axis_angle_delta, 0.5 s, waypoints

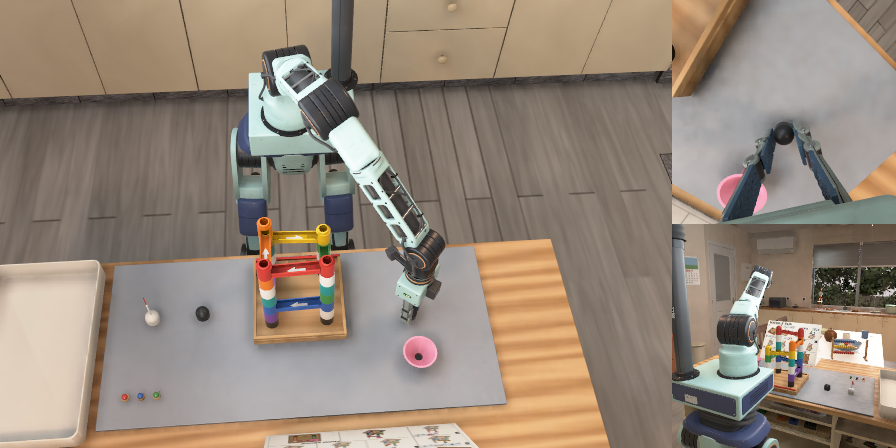R 502 266 43, 0 1 -100, -81 59 1, 31. Base. Camera 1231 16 1541, -55 5 -83, 7 100 1

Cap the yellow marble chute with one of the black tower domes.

position: -5.1 -8.4 16.4; gripper: 0.0
base: 0.0 0.0 0.0
